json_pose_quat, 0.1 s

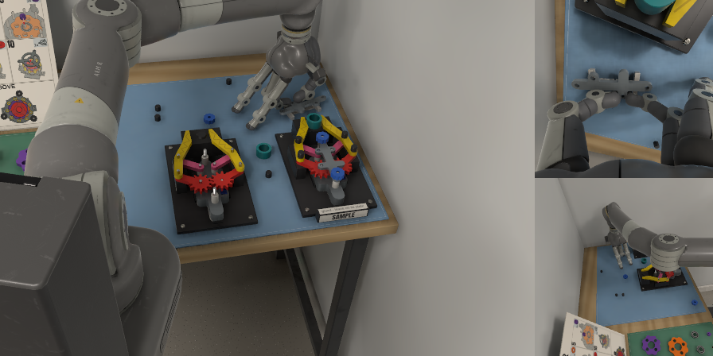R 724 -207 818, 2 -3 -100, -60 80 -4, 7, tips 0 -18 158, 30 117 163, 0 12 160, -30 121 160. Base. Camera -352 -259 1658, 70 6 -71, 14 -99 5
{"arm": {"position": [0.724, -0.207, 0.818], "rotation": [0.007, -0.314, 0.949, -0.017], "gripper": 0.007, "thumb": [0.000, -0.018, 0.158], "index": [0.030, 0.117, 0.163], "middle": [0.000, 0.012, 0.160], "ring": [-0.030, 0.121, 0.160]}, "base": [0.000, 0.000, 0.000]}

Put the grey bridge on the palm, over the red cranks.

{"arm": {"position": [0.724, -0.207, 0.831], "gripper": 0.000, "thumb": [0.000, -0.014, 0.156], "index": [0.030, 0.118, 0.163], "middle": [0.000, 0.006, 0.157], "ring": [-0.030, 0.116, 0.164]}}
